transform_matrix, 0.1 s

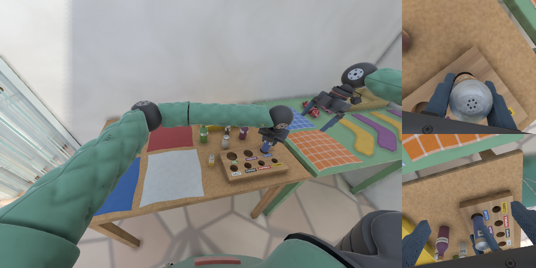R 522 -638 213, 2 29 -96, -100 5 0, 110. L 534 -459 104, 24 -29 -93, -77 -64 0, 40. Base. Head -12 42. Camera 141 -27 590, 72 -15 -68, -21 -98 -1
right matrix: -0.052 -0.999 0.017 0.522 -0.955 0.055 0.292 -0.638 -0.293 -0.001 -0.956 0.213; gripper: 0.110
left matrix: 0.591 -0.770 0.241 0.534 -0.715 -0.638 -0.286 -0.459 0.374 -0.003 -0.927 0.104; gripper: 0.040
base: 0.000 0.000 0.000
head: -0.210 0.734

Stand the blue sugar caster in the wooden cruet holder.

left matrix: 0.593 -0.770 0.235 0.534 -0.714 -0.638 -0.289 -0.459 0.373 0.004 -0.928 0.103; gripper: 0.035
